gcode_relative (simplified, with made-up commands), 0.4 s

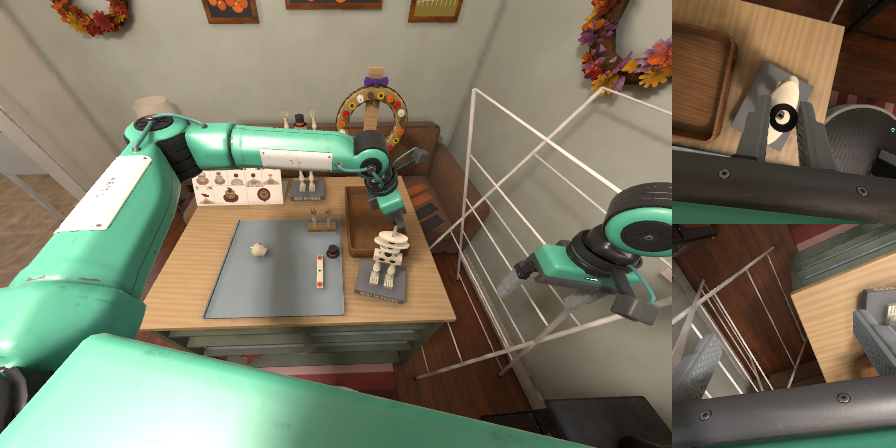R 389 -326 344, 0 0 -100, 0 100 0, 110. L 554 -71 338, 12 -45 -89, -97 -26 0, 22. Base. Head 11 47. Camera 134 12 747, 67 13 -73, 19 -98 0

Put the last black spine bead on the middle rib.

T1 G91 G1 X-0.2 Y0.4 Z0.2
T2 G91 G1 X-0.3 Y-0.6 Z-15.0 A0.0 B0.0 C0.0 S10.1
